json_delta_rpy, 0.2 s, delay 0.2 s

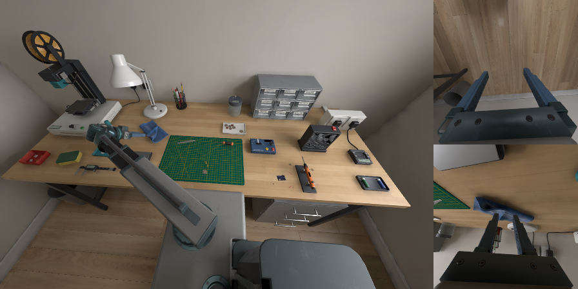R 457 -624 58, -24 -66 -71, 95 -29 -5, 32. L 794 170 -10, 0 0 -100, 0 100 0, 80. Camera -33 -76 685, 4 -63 -78, -100 -7 0

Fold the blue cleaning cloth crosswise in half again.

{"right": {"position": {"x": -3.2, "y": -3.9, "z": -4.4}, "rotation": {"roll": 6.2, "pitch": 7.4, "yaw": 5.7}, "grip": 0.43}}
